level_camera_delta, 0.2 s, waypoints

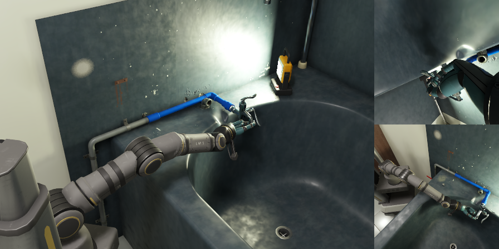R 237 872 1220, 93 -9 37, -30 40 87, 11, tips 12 22 105, 13 55 105, 6 36 62. Camera 1442, 0 58 81, 100 0 0

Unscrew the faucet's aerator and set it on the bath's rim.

R500504500503520495489t501514496i502486496m500500497
